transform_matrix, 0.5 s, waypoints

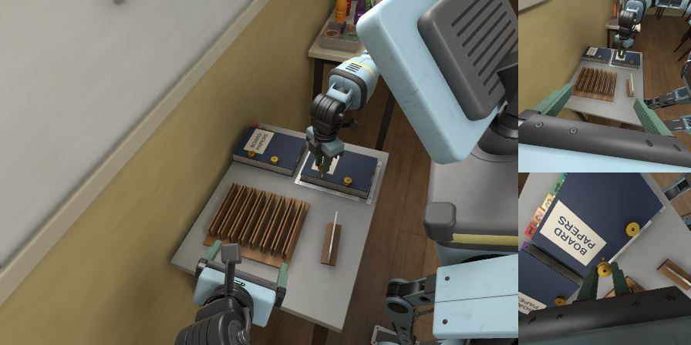R 412 -224 87, -1 1 -100, -79 61 1, 24. L 437 249 333, 16 -83 -54, -98 -6 -20, 110. Base. Camera 282 510 900, 28 -60 -75, -93 -36 -6
right matrix: -0.608 -0.794 -0.007 0.412 -0.794 0.608 0.011 -0.224 -0.005 0.012 -1.000 0.087; gripper: 0.024
left matrix: -0.129 -0.978 0.163 0.437 -0.558 -0.065 -0.827 0.249 0.820 -0.197 -0.538 0.333; gripper: 0.110
base: 0.000 0.000 0.000

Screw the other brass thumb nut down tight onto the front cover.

right matrix: -0.607 -0.794 0.002 0.411 -0.794 0.607 0.008 -0.228 -0.008 0.003 -1.000 0.066; gripper: 0.019
left matrix: -0.127 -0.979 0.161 0.437 -0.558 -0.064 -0.827 0.249 0.820 -0.195 -0.538 0.333
